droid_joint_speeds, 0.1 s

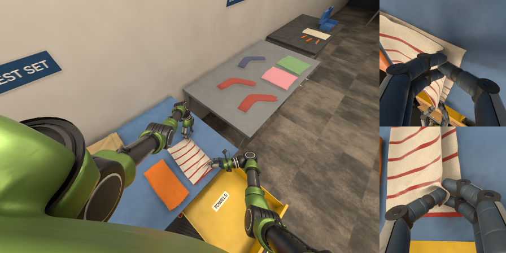R joints -4 12 59 69 -107 27, 462 9 833, 5 74 -67, 77 -46 -45, 0, tips 0 -3 141, 12 8 146, -12 4 144. L joints 6 40 30 26 -71 148, 587 219 832, -57 -15 -81, 77 -45 -45, 0, tips 0 4 142, 12 -5 144, -12 -3 144. Torso joints 719. Base. Head 20 55. Camera 103 25 1714, 54 20 -82, 34 -94 0

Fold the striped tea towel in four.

[0.01, 0.05, -0.05, 0.00, 0.00, 0.00, 0.90, 0.000, -0.032, 0.002, 0.000, 0.013, 0.002, 0.000, 0.026, 0.002, -0.03, 0.06, -0.09, 0.01, 0.04, 0.01, 0.91, 0.000, 0.015, 0.011, 0.000, -0.003, 0.011, 0.000, -0.014, 0.012, -0.001, 0.000, 0.000, 0.00, 0.00, 0.00]
